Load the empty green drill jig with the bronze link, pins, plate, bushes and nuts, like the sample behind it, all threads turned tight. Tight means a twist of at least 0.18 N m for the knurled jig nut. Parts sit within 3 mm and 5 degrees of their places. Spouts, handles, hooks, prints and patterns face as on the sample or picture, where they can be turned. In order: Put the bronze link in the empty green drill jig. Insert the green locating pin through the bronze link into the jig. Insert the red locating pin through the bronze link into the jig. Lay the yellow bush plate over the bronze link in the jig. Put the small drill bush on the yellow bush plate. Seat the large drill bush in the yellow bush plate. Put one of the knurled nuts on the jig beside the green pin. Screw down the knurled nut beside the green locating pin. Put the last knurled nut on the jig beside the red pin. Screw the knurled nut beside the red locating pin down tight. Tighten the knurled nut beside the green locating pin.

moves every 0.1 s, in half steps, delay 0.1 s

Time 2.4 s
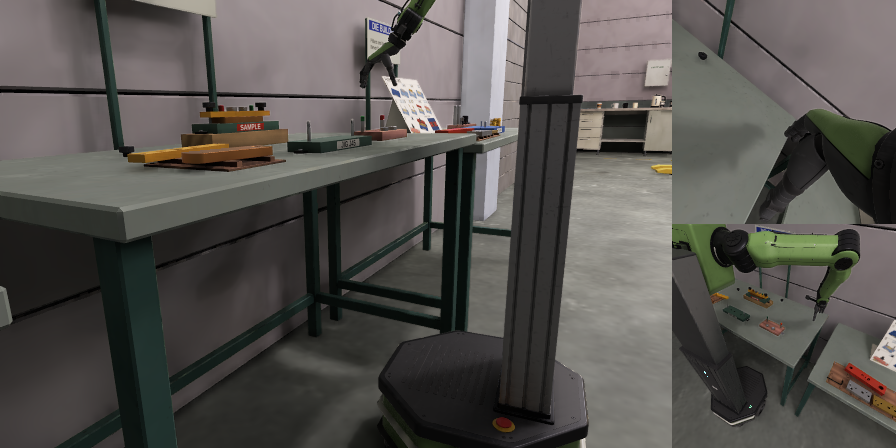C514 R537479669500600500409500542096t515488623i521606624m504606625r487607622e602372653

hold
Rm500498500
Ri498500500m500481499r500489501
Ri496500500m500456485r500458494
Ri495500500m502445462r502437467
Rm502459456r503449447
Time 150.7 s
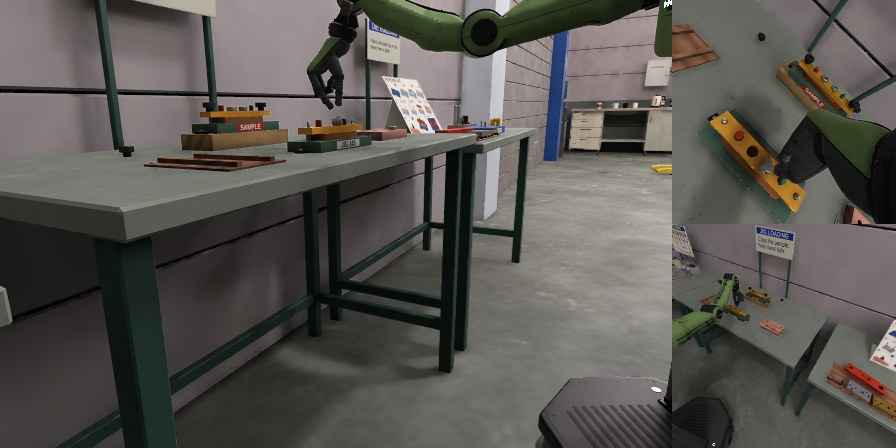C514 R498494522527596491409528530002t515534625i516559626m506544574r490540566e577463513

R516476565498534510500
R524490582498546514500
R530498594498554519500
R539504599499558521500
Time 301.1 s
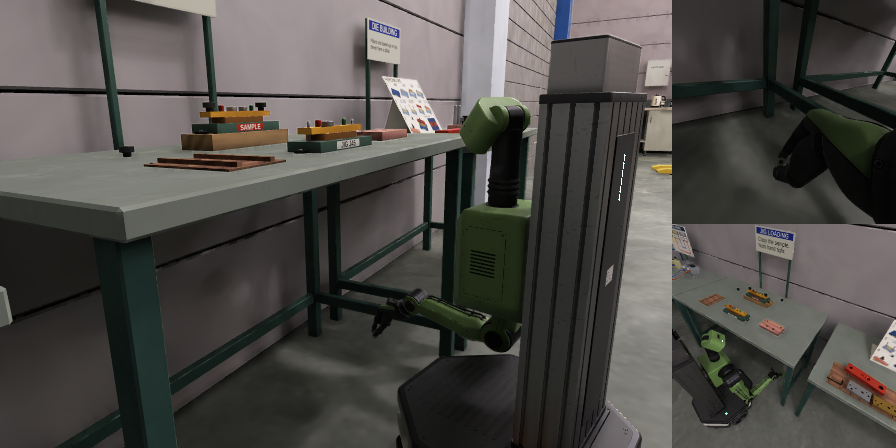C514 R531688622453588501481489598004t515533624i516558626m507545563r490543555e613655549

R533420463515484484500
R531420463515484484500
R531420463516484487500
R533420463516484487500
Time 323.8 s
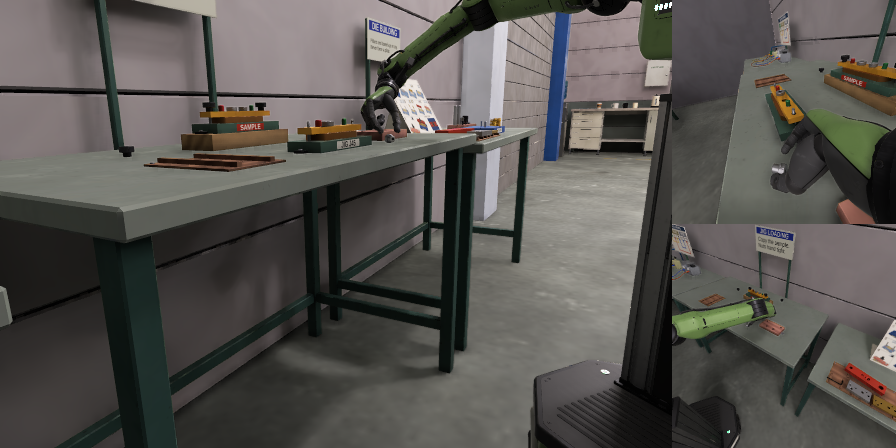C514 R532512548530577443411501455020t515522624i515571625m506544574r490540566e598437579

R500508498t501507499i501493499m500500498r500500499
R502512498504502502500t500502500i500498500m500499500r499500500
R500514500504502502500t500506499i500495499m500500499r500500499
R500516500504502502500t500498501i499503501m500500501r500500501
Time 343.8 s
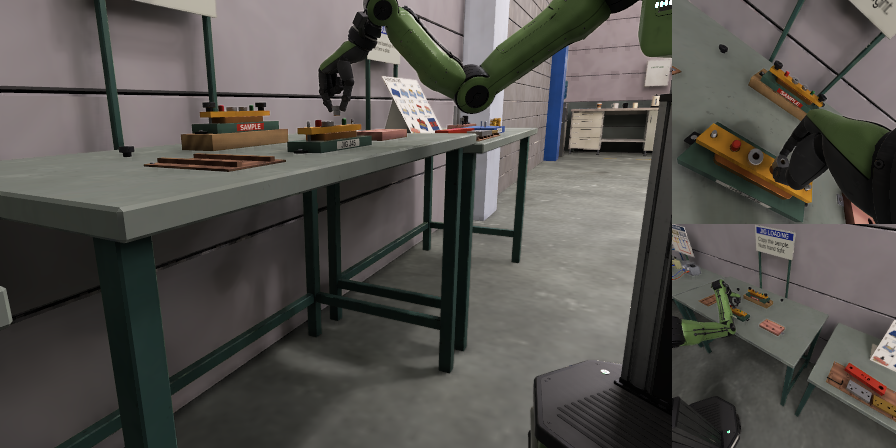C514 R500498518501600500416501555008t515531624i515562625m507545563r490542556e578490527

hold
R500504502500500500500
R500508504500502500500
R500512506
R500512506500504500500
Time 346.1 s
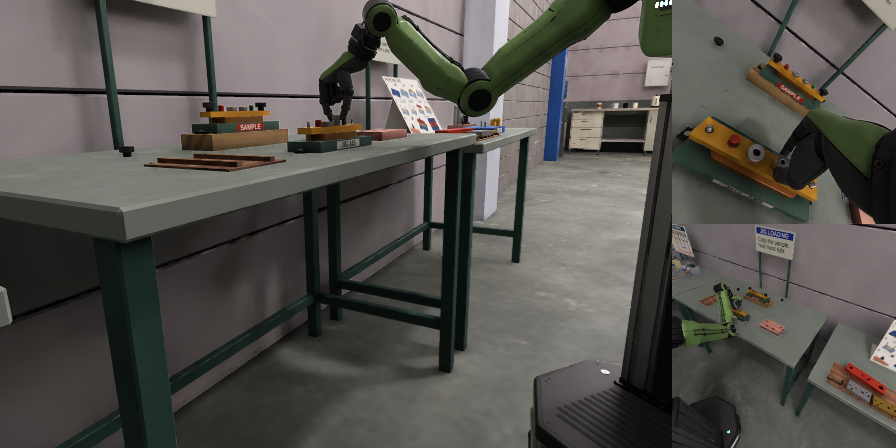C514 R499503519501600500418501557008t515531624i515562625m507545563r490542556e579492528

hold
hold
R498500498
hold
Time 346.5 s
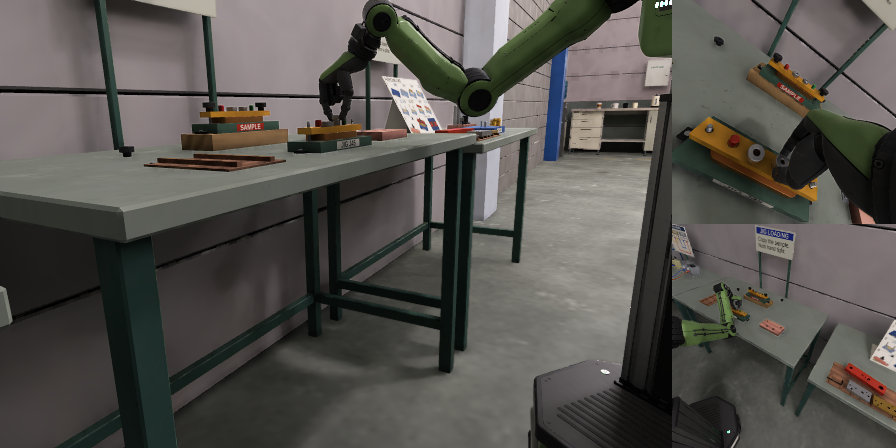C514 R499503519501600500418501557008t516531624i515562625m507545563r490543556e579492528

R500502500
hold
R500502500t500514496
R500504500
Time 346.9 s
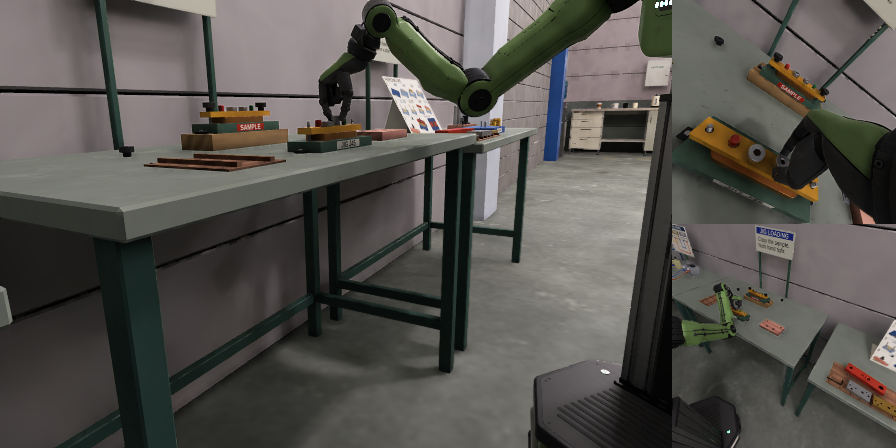C514 R499503519501600500418501557008t516531624i515562625m507545563r490543556e580492528

hold
R500504500
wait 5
R500502500
R500500500
R500498502
R500496502
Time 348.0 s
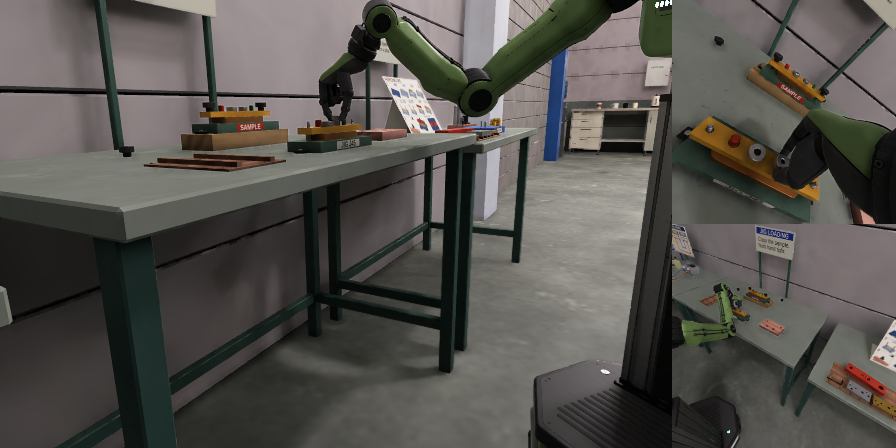C514 R499503519501600500418501557007t516531624i515562625m507545563r490543556e580492528

hold
hold
hold
hold
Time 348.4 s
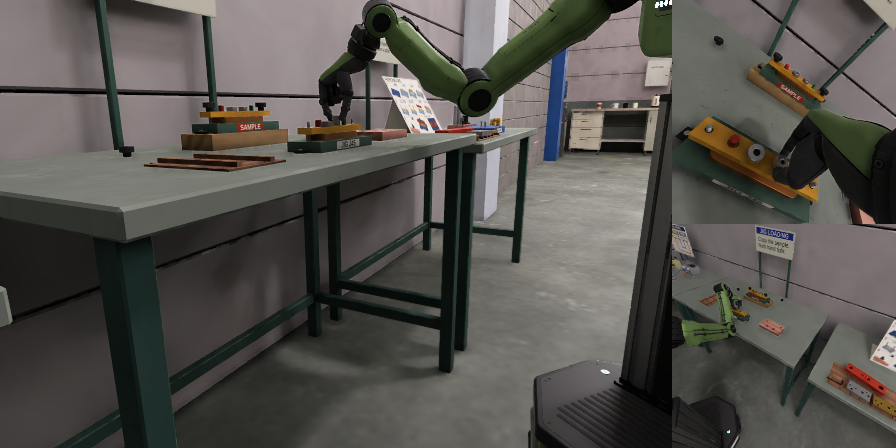C514 R499503519501600500418501557008t516531624i515562625m507545563r490543556e579492528

hold
hold
R502496500500498500500
R500496498504490498500
R498496498508484496500
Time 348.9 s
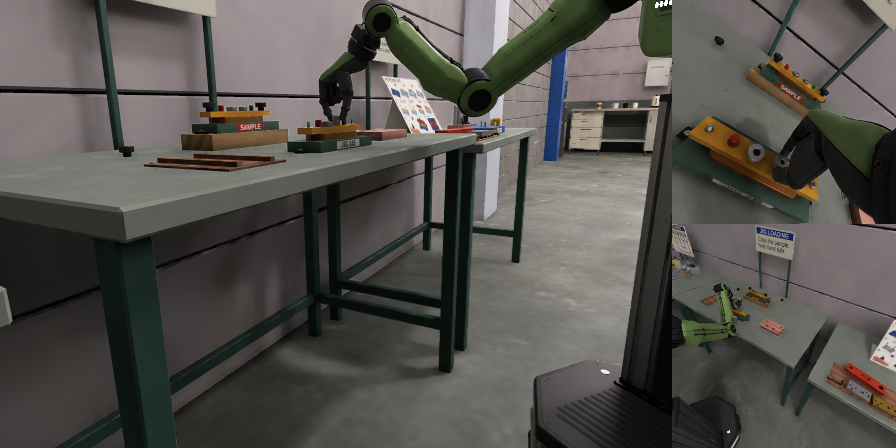C514 R499503520501600501417501556008t516531624i515562625m507545563r490543556e580492528

R500496498506488498500
R500496498
hold
hold
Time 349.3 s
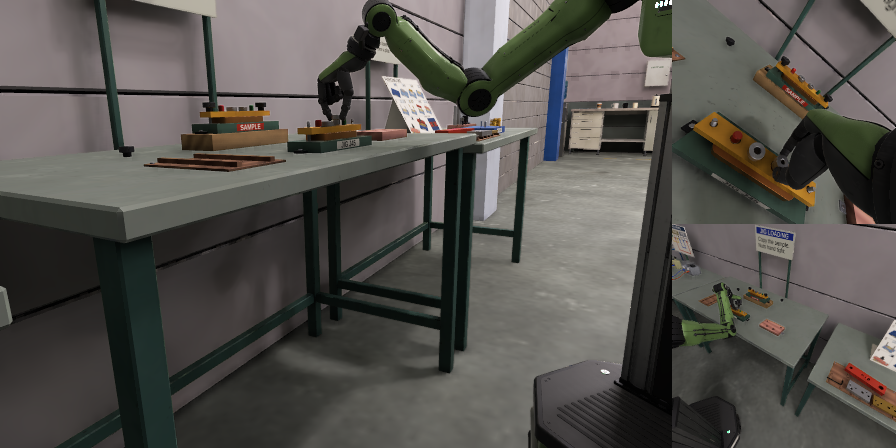C514 R499502519502600504413500550008t515531624i515562625m507545563r490543556e579492528

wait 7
R502500500
hold
R502502502
hold
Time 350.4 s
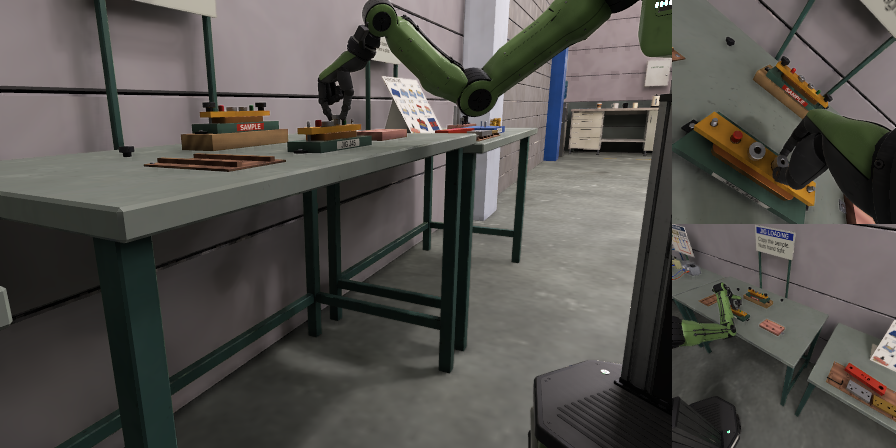C514 R499503519503600504413500550008t515531624i515562625m507545563r490543556e579492528

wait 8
R500500500
hold
R500502498
hold
hold
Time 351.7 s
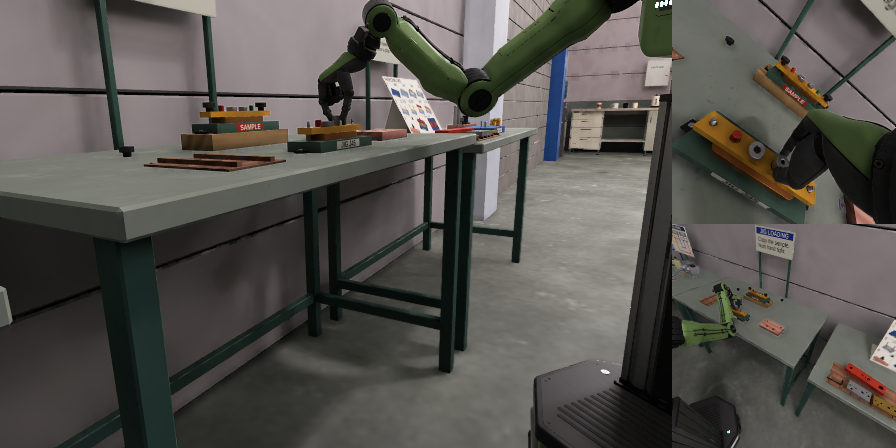C514 R499503519503600504413500550007t515531624i515562625m507545563r490543556e580492528

R500500500
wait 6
R500502500
hold
R500504500
hold
R500506500
hold
R500506500500500498500
hold
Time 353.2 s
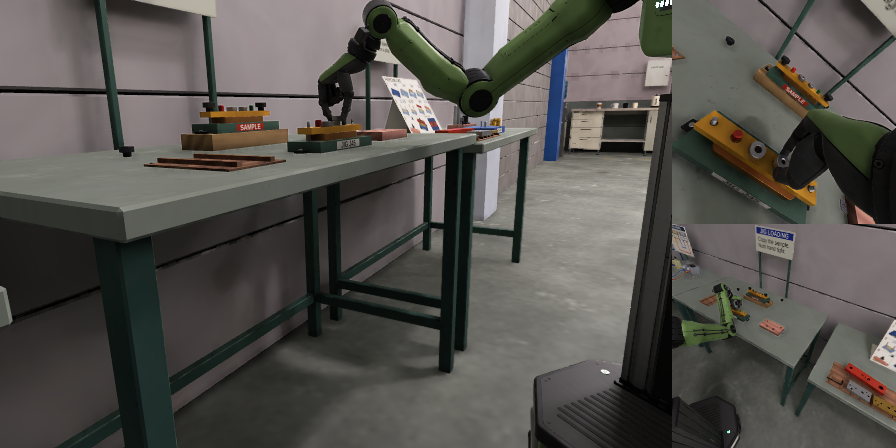C514 R499503519502600504413500550007t515531624i515562625m507545563r490543556e580492528

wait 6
R500506500
hold
R498508502
hold
hold
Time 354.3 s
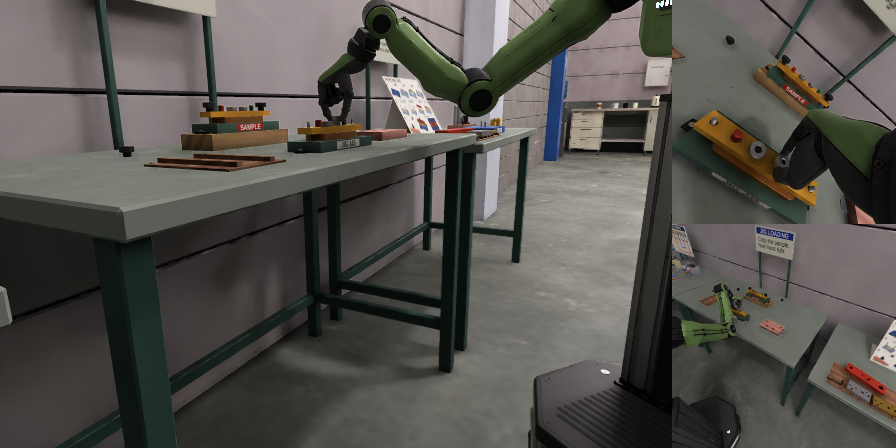C514 R499504520503600504413500550008t515531624i515561625m507545563r490543556e580492528

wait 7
R500504500
R500502500
R500502500
hold
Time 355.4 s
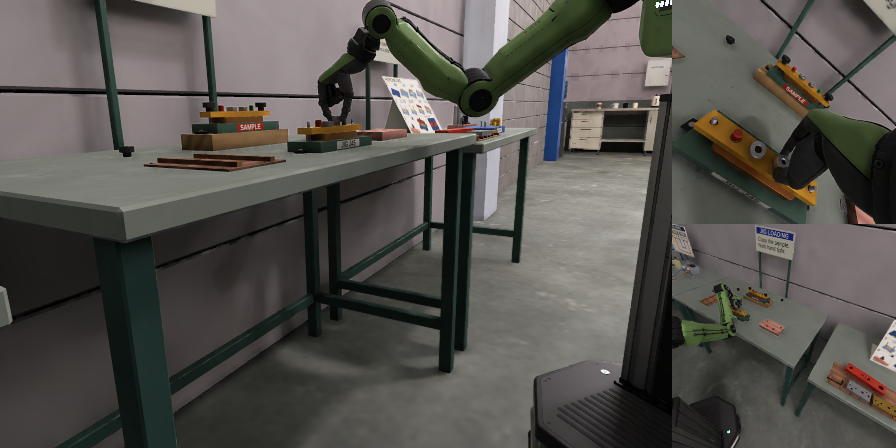C514 R499504520503600504413500550008t515531624i515561625m507545563r490543556e580492528

R500502500
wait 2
Rt501507498i501494498
Rt500499500i500499500
Rt500498500i500501500
Rt500497500i500503500
Rt500497500i500504500
Rt500496500i500505500m500500502r500499502
Ri500504500m500499507r500498506
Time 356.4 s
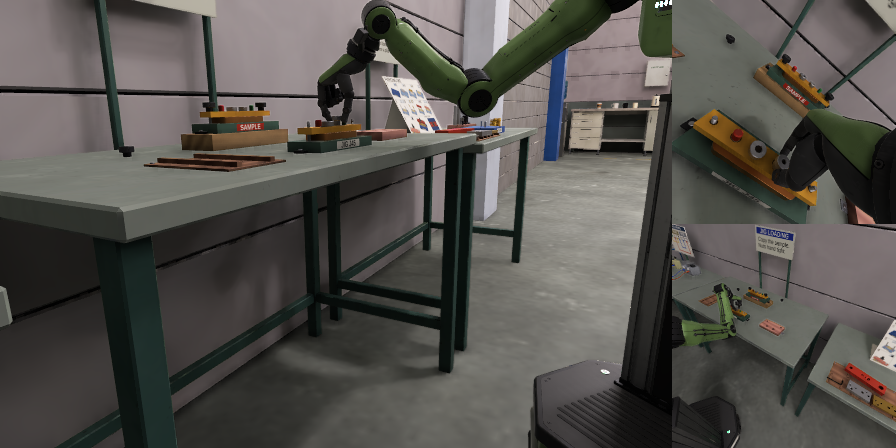C514 R499504520503600504413501550013t515527624i515565625m507545563r490543556e580492528

Ri500503500m499499509r500497507
Rm499499507r500498506
Rm500500502r500499504
Rm500500502r500500503
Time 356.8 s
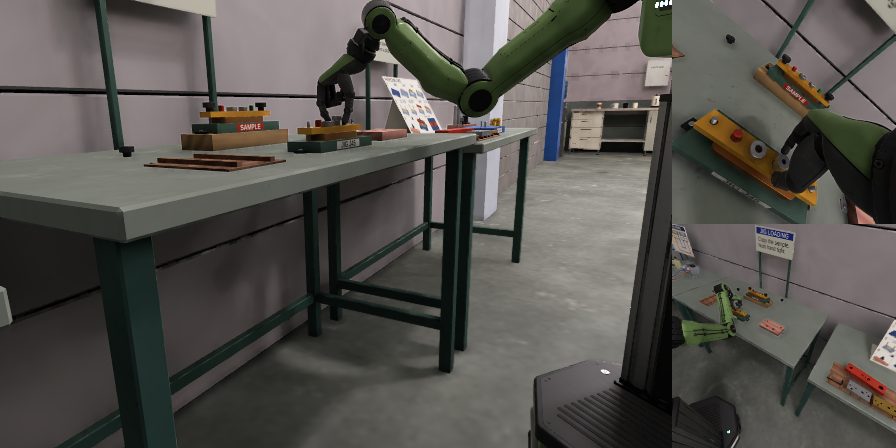C514 R499504520503600504413501550017t515524624i515570625m506543571r490540563e580492528

Rm500500502
hold
Rm500500502
hold
R500496500
R500490500
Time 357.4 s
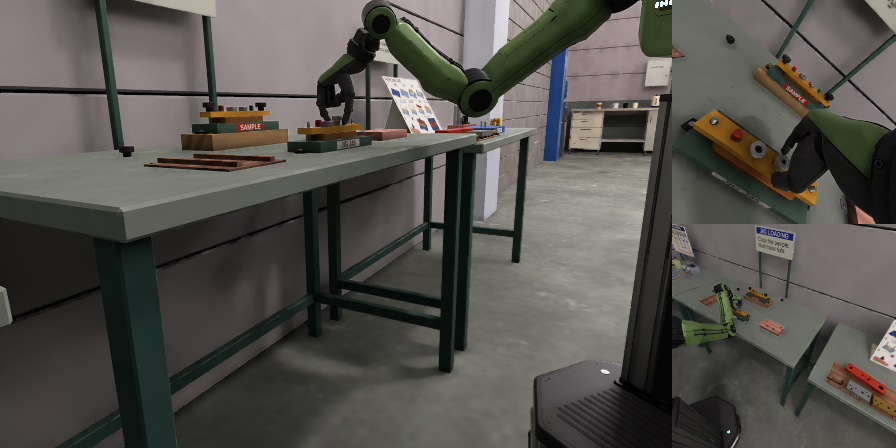C514 R499504520503600504413501550017t515524624i515570625m506543574r490540566e580492528

R500484500500500502500
R502482500500500506500
R502480500500500510500
R502482500501500514500
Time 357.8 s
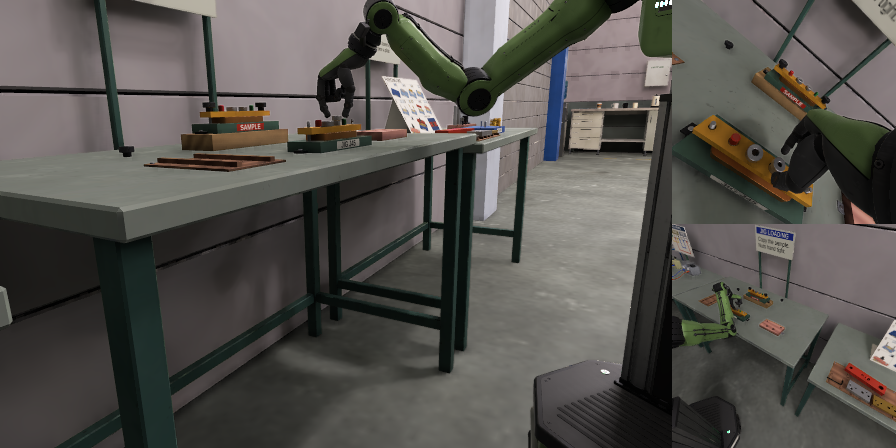C514 R499500520499600504413497550017t515524624i515570625m506543574r490540566e580492529

R500486500501500514500
hold
hold
R500500498
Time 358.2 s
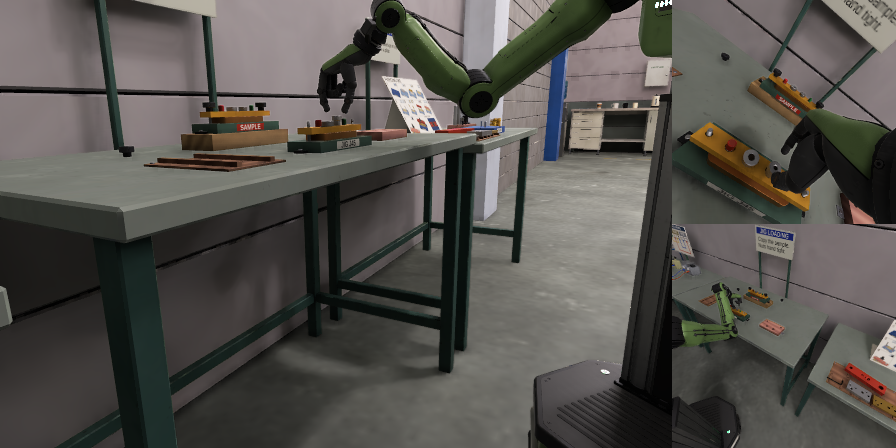C514 R499498520493600504414492550017t515524624i515570625m506543574r490540566e581493530

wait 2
Rt500503500i499497500
Rt500504500
Rt500504500i500496500
Rt500504500i500496500
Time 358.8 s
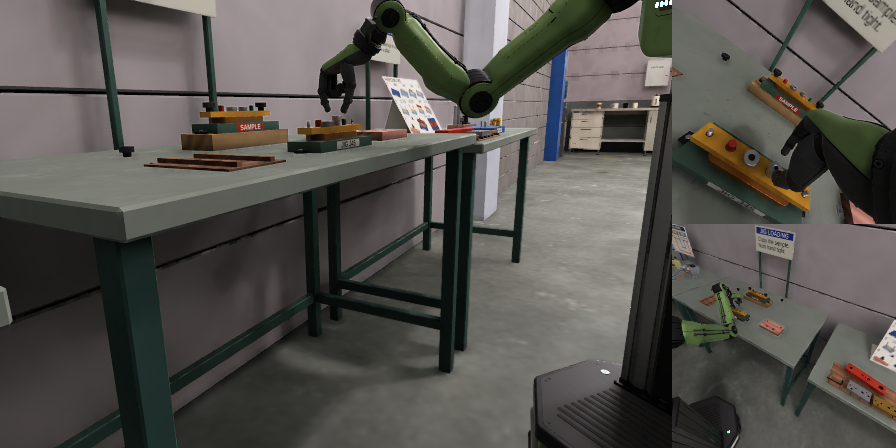C514 R499498520493600504414492550013t515527624i515568625m506543574r490540566e581493530

Rt500503500i500496500
Rt500503500i500496500
Rt500503500i500495500
Rt500503500i501495500
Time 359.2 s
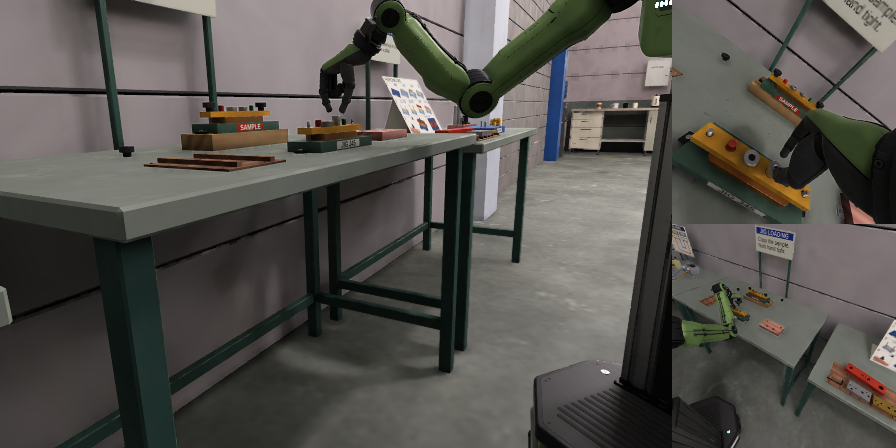C514 R499498520493600504414492550007t515531624i515563625m506543574r490540566e581493530

Rt500503500i501495500
Rt500504500i501495500
Ri500495500
Rt500504500i500495500
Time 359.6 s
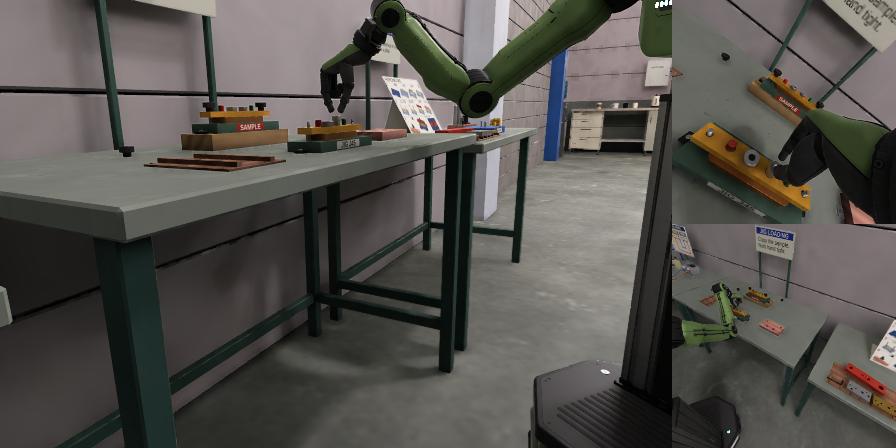C514 R499498520493600504414492550000t515535624i516557626m506543574r490540566e581493530

Rt500504500i500495500
Rt500504500i501496500
Rt500504500
Rt500504500
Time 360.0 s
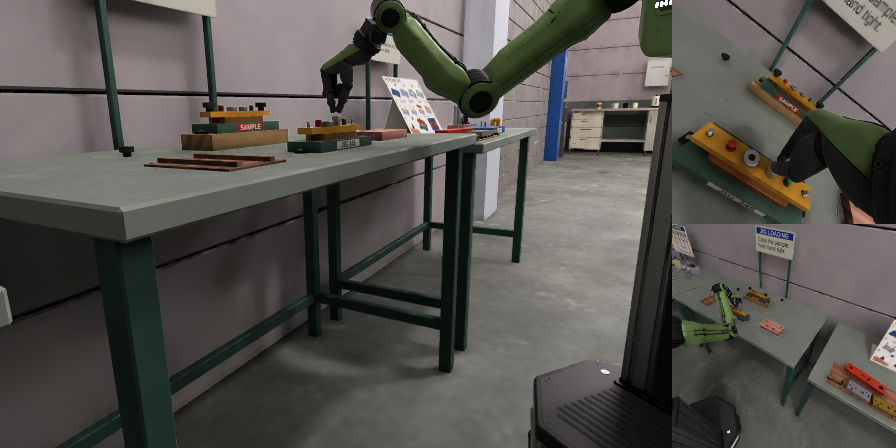C514 R499498520493600504414492550000t515539624i517552626m506543574r490540566e581493530

Rt500502500i500496499
Rt500507498i501491497m500500499r500500499
Rt500505498i501494498m500500497r500500497
hold
Rm500500497r500500497
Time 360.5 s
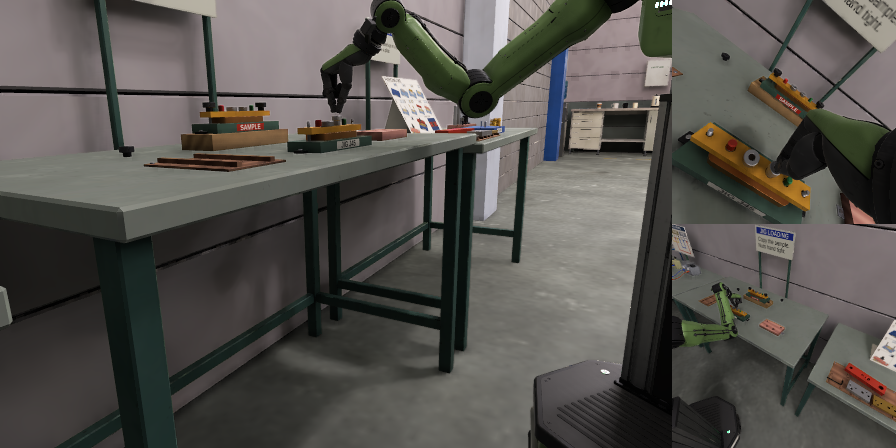C514 R499498520493600504414492550000t515540625i517551626m506543573r490540565e581493530

Rm500500497r500501498
Rr500501498
Rt500504499
hold
Rm500501499
Rt500504498
hold
Rt500503498i500496498
R500504500
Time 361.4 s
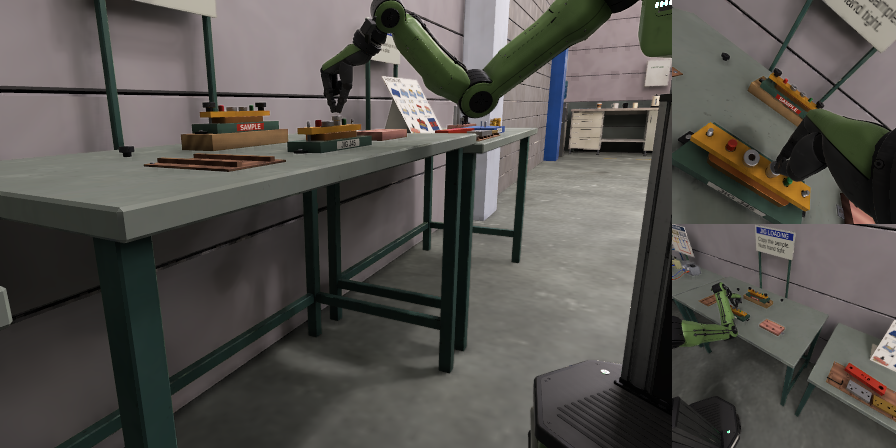C514 R499498520493600504414492550000t515540624i517551625m506544568r490541561e581493530

R500508500i501496499
R502508500
R502508500i501496499
R500508500
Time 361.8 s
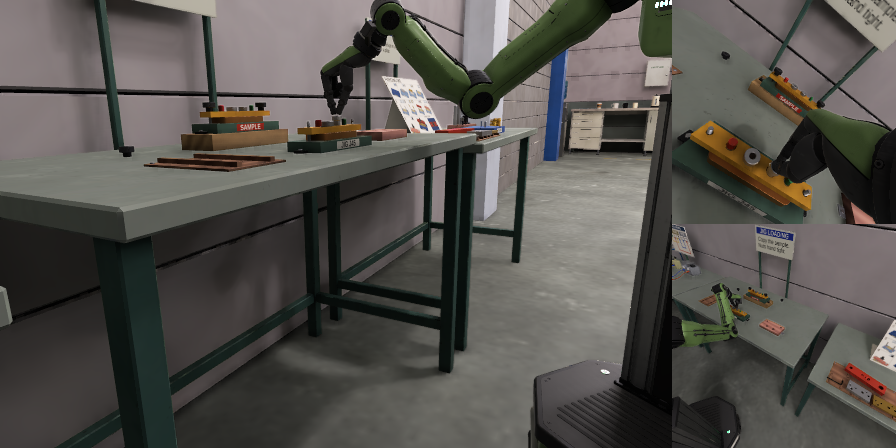C514 R499500520493600504414492550000t515540624i517551626m506544568r490541561e581493531

R500510500t501505499i501495498
R500514502t501510497i502490496m500500499r500500499
R500516502t501513495i502488495m500500497r500501498
Rt501510496i501493497r500501497
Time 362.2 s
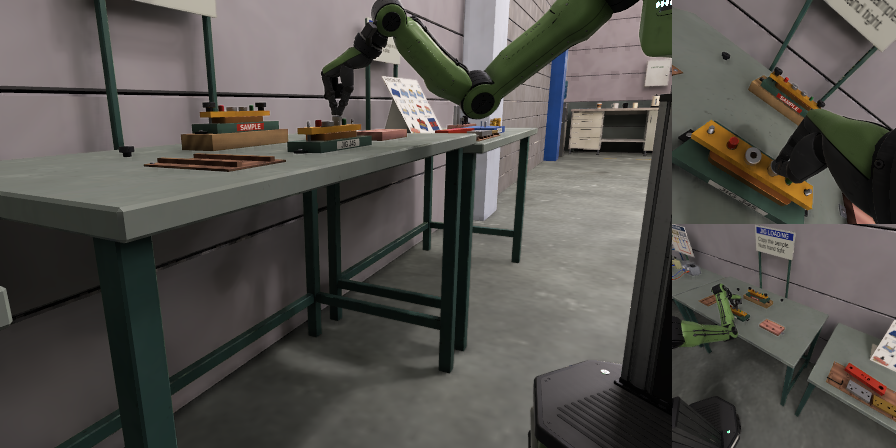C514 R499500520492600504414491550000t515539624i518548625m506544568r490541561e582494531

R498514504t500503499i499501500m500500497
R498514504t500503499m500500499
Rt501508497i500495497m500500501r500500501
Rt501513495i501488495m500500501
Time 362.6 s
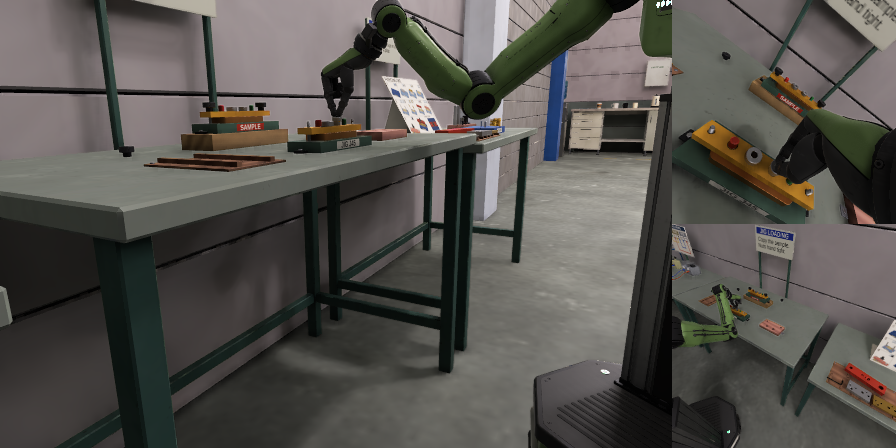C514 R499500519492600504414491550000t515539623i518550625m506544564r490542558e582494531

R500514504t501514496m500500499r500500499
Ri501487495r500501498
Rm500501498
Rt502512496r500501499
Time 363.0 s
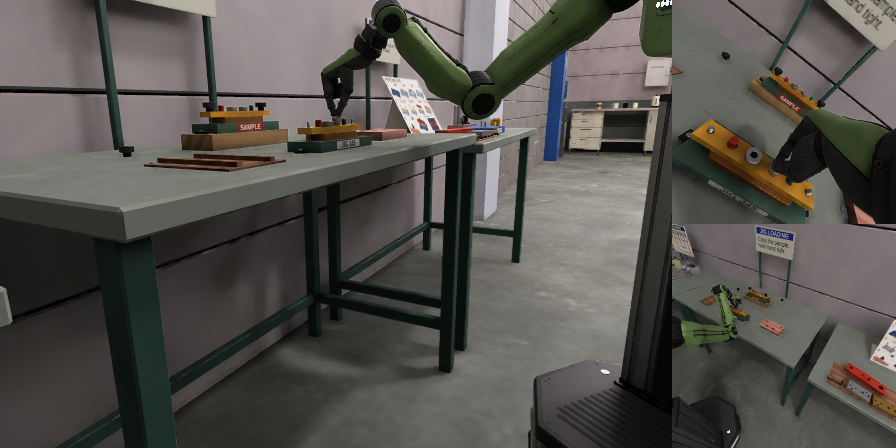C514 R499500520492600504414491550000t514542623i520550625m506544564r490542557e582494531

hold
Rt502512496r500500499
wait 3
R498512504500502498500
Rm500500499
R498512504
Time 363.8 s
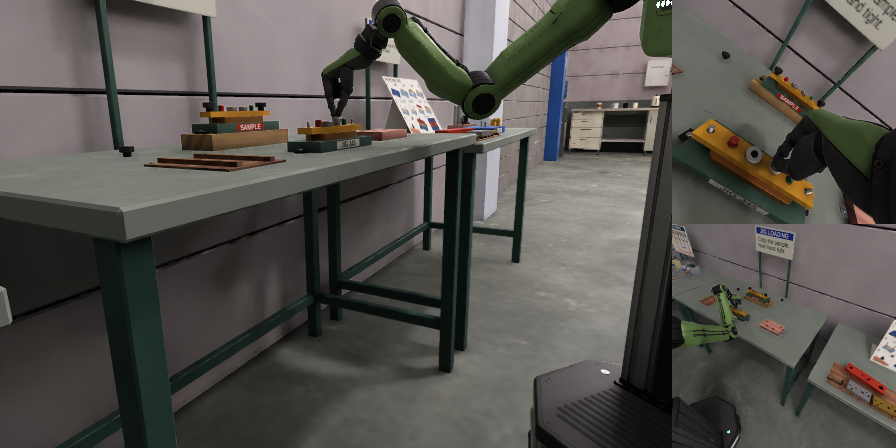C514 R499501520492600504414491550000t515543623i523549625m506545563r490543556e582494531

R498512506
hold
R498510506i497487494
R500510506500502500500
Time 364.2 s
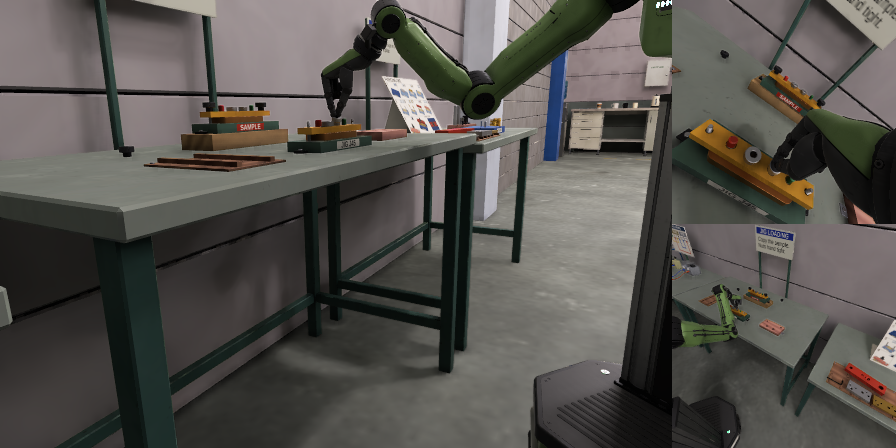C514 R499501520493600504414491551000t515543623i523549625m506545562r490543556e582494531

Rt502511496i495488495
R500506504i495494497
Ri497493497
Rt506497502i499502500m500499503r500499502
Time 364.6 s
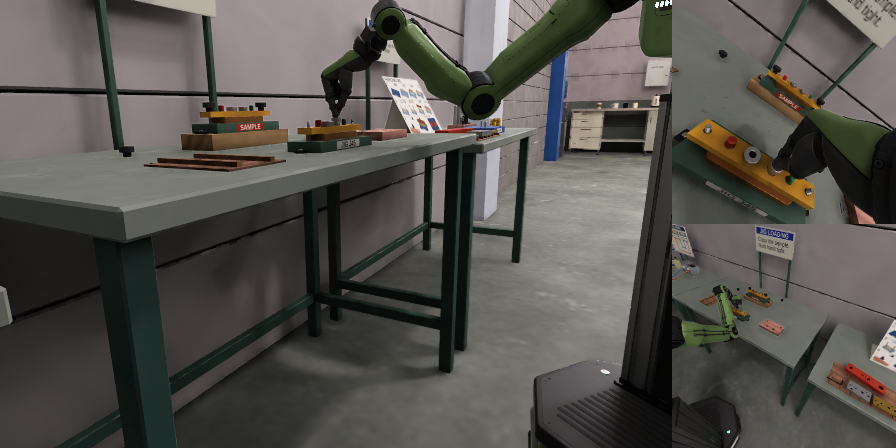C514 R499501521492600504415491551000t509548621i518545624m506545562r490543556e582494531

R500506502t506498502m500499505r500498504
Rt506497502m500499506r500498505
Rt507497502i499503501m500499506r500499505
Rt507495503i499505502m500499505r500499505
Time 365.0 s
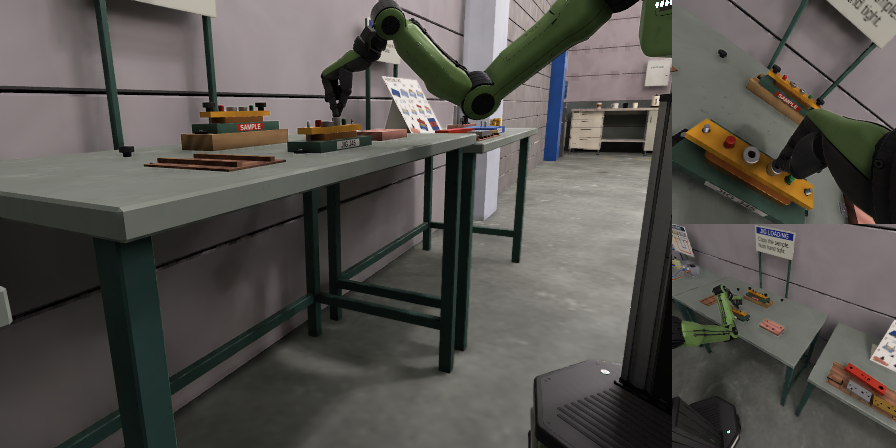C514 R499501521492600504415491551000t508547622i518545624m506544567r490541559e582494532

Rt507496502m500500504
Rt507496502m500500503r500500503
Rt508501501i500499500
Rt509511497i502490496m500500497r500500497
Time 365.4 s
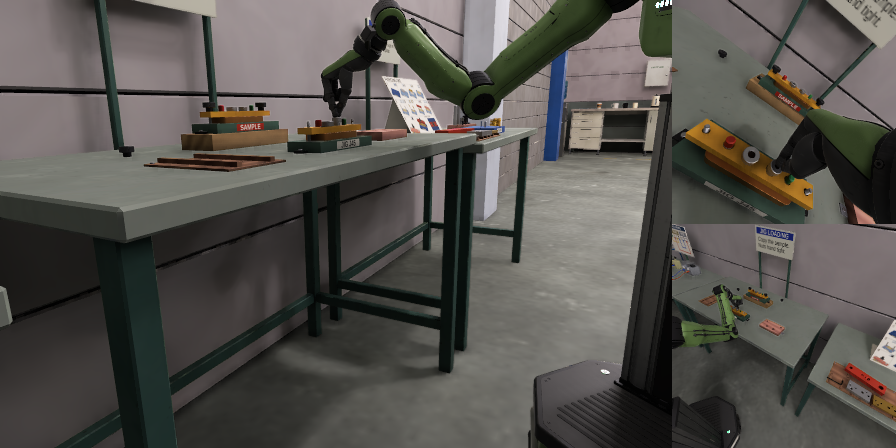C514 R499501521492600504415491551000t508546622i518546624m506543573r490540565e582494532

Rr500500497
R500508500500500498500t507495502i498505501r500500497
Rt506502500i498495498m500500497r500500497
R500508498t506500500i498496498m500500497r500501498
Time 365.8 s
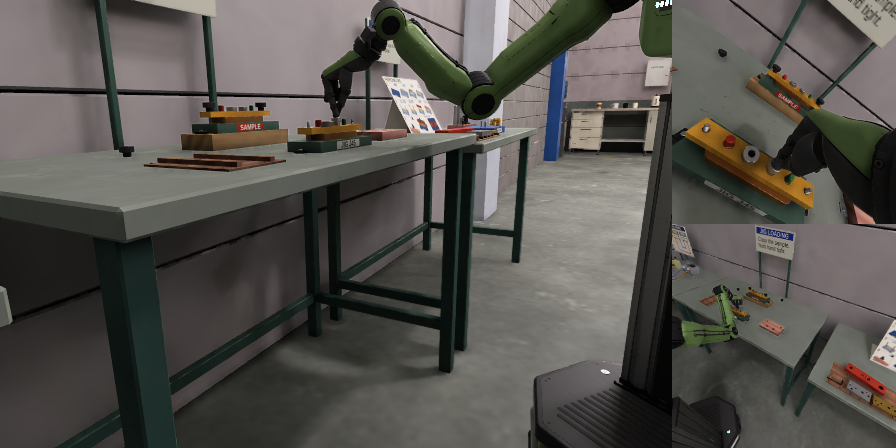C514 R499501521492600504415491551000t510549622i520545624m506544570r490541562e582494532

R500510496
Rm500500499
R500512498
R500514498
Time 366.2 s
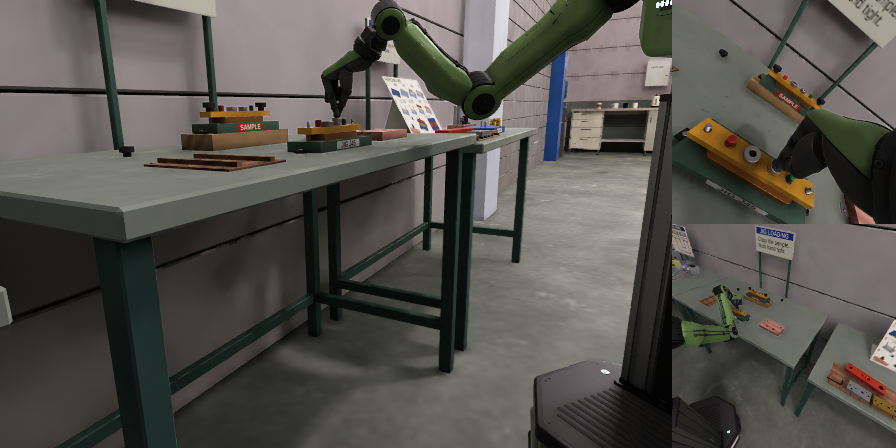C514 R499501521492600504414491551000t508548622i519543623m506544568r490541560e582494531

R500514498500498498500
R498516498t507501501m500500501
R498516500t507501500i501497499
R498518500t507501500
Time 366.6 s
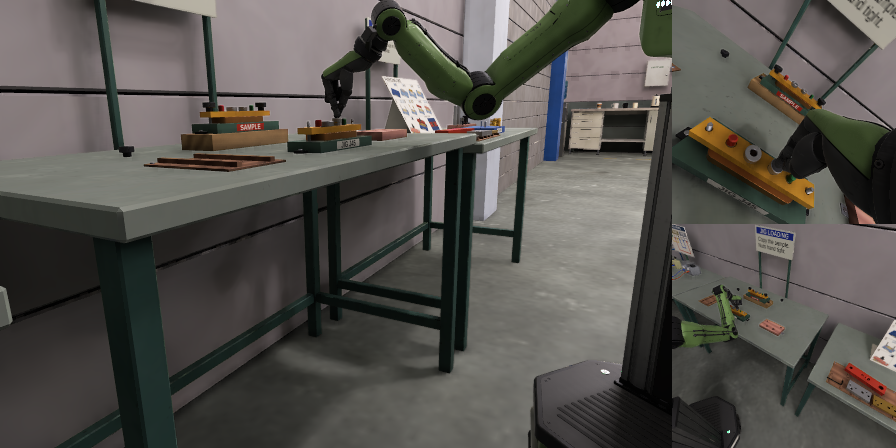C514 R499502520492600504414491550000t508548621i519543623m506544568r490541560e582494531

Rt506501500
hold
Rt506500501
hold
Ri499497499
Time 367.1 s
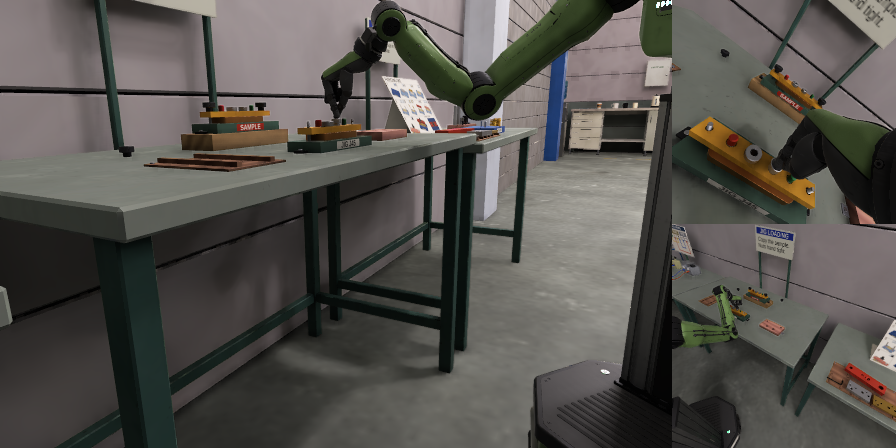C514 R499502520492600504414491550000t509549621i520543623m506544568r490541560e583494531

Rt507500501
hold
hold
R500512500
R500510500
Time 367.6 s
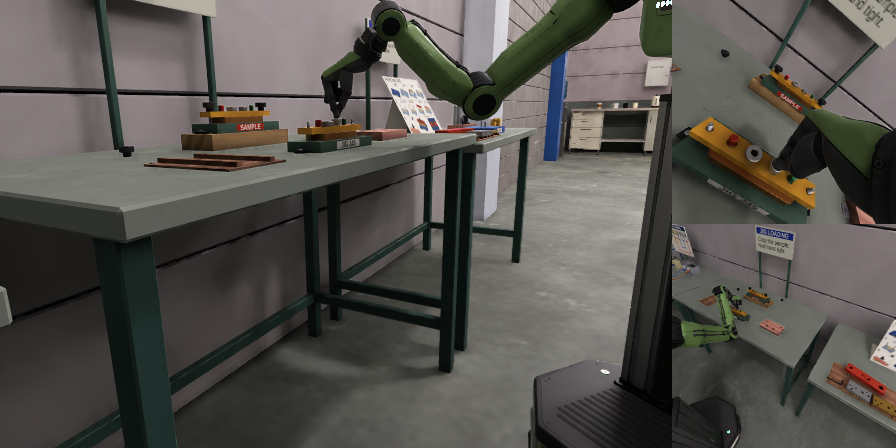C514 R499502520492600504414491550000t508549621i519543623m506544568r490541560e583494531

R500504500
R500500500
R500494498500500500500
R502488498t507501501
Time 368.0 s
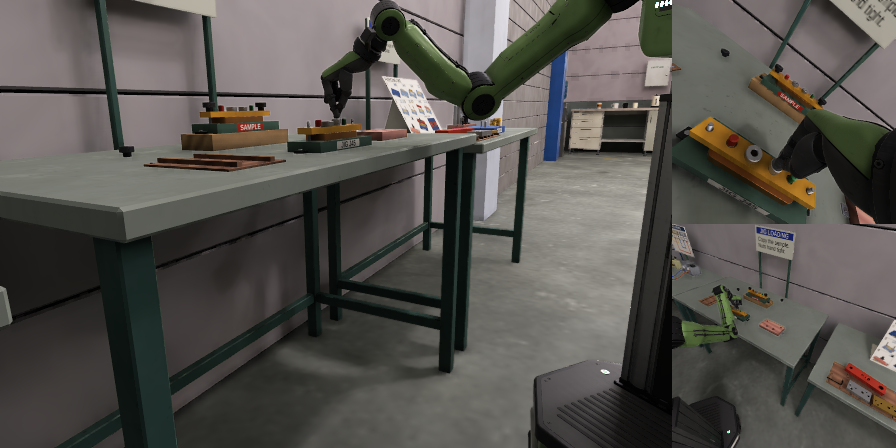C514 R499502520493600504414492550000t508549621i519543623m506544568r490541560e582494531

R502484498502496506500t507495503i498508503m500500502r500499502
R504486498507490512500t507494503m500500503r500499504
R506492498509484520500m500500504r500499504
R506494498511480525500m500500503r500500503
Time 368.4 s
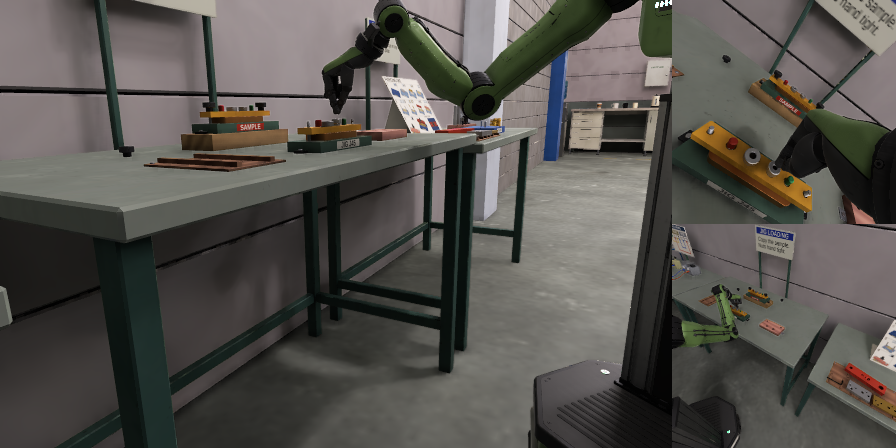C514 R499499520486599507412485546000t508547622i518545624m506544571r490540563e585495534

R506496498511480525500m500500502r500500502
R506498498511482521500t507496502m500500502
R504498498507490512500i500506502r500500501
R500500498502496504500t506495502
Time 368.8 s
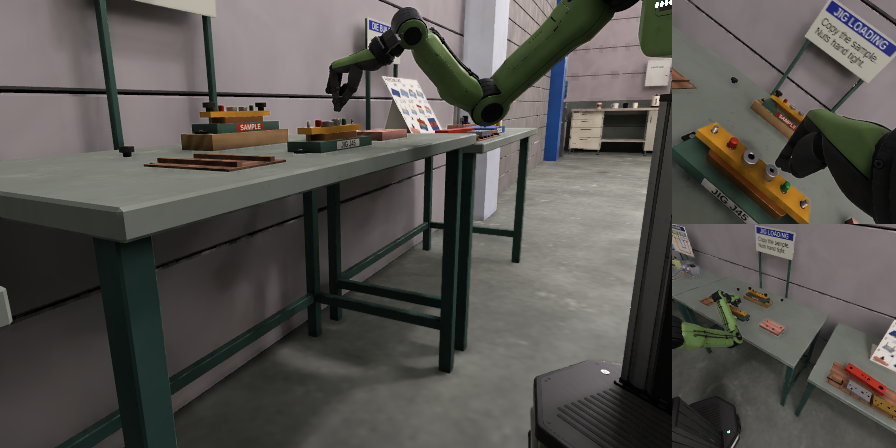C514 R500498520469594511411467531000t508546622i518545624m506544574r490540565e592498541

hold
Rt505495501i500506502
Rt502496501
Rt517500500i500520505m500500505r500500502
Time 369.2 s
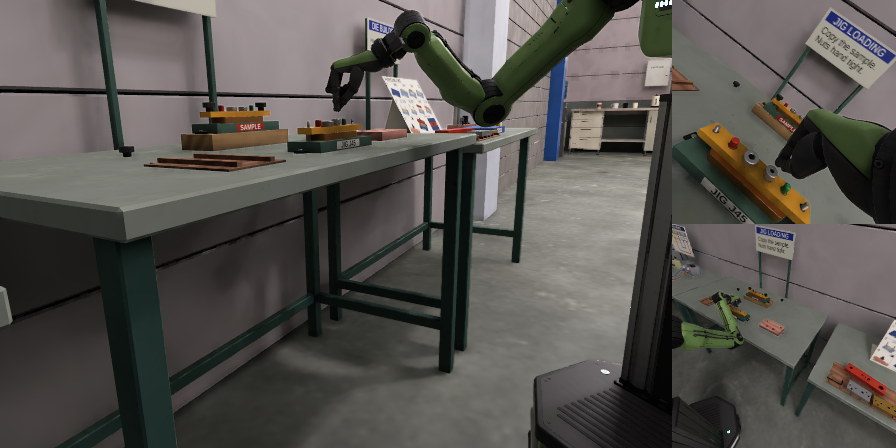C514 R500498520468594511411466530000t508546622i519545624m506544574r490540566e592498541

Rt539513492i500554502m498511532r500499516
Rt550527479i505583486m497554551r497525548
Rt541541464i509578470m498597529r493576547
Rt511546457i509547473m500597494r493598517
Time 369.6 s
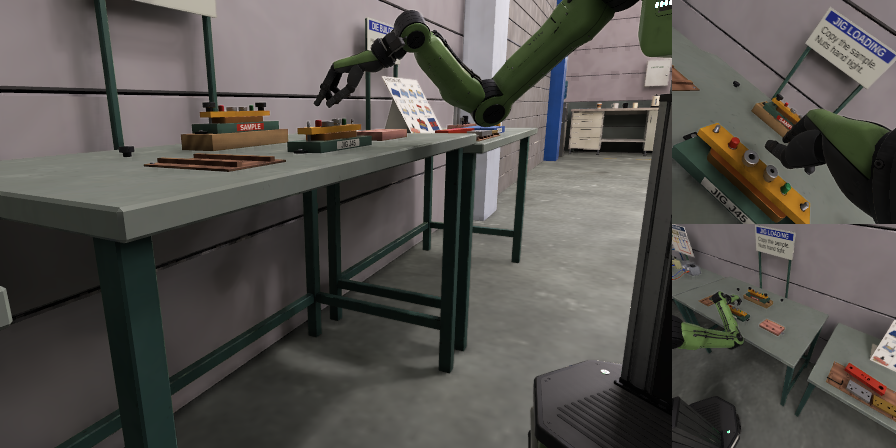C514 R500498520468594511411466530012t552564610i521609623m503572621r489548602e592498541

Rt499531469i505519484r496576487
Rt491518483m501512492
Rt495504498i497495505m500494505r500510491
Rt498490509i491464524m499456520r501481512
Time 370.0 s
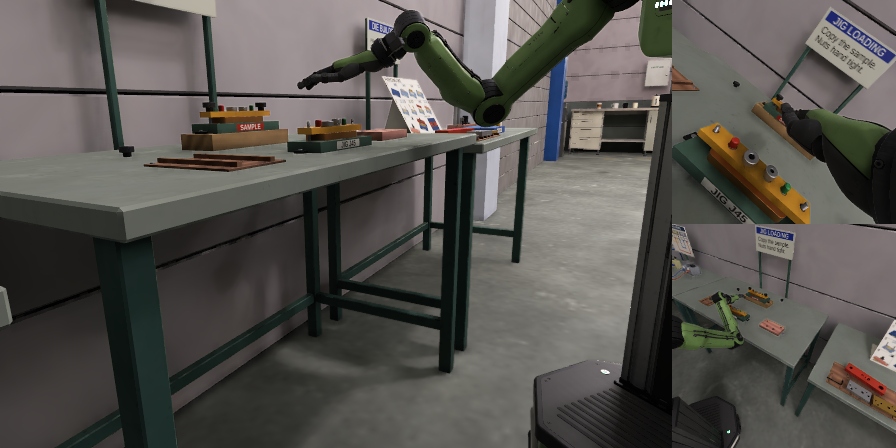C514 R500498520468594511411466530027t555603573i528640601m504648608r483639603e592498541

Rt494472514i489431527m500413501r503434515
Rt482459510i493421515m502408465r506405484
Rt471455498i498444501m503442453r506426450
Rt477467494i501474496m502482468
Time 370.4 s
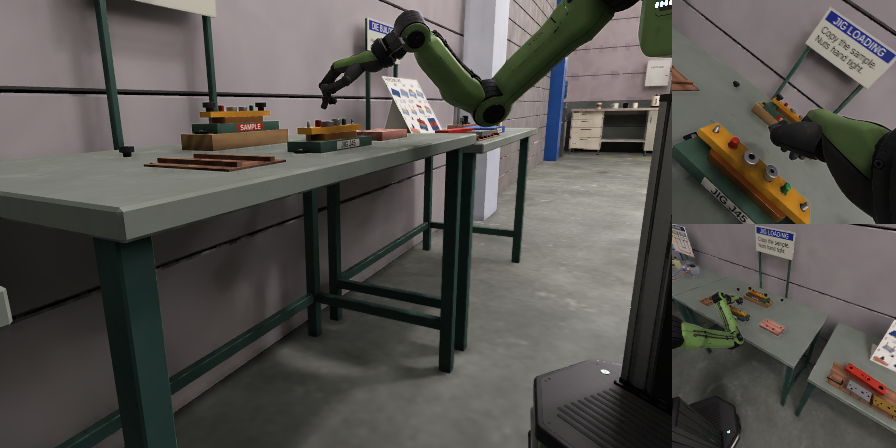C514 R500498520468594511411466530000t541571587i516565628m505551598r488556605e592498541

Ri501493498
Rt494494499i501497499m500499494r500500494
Rt498498499r500500498
Rt498499499m500500496
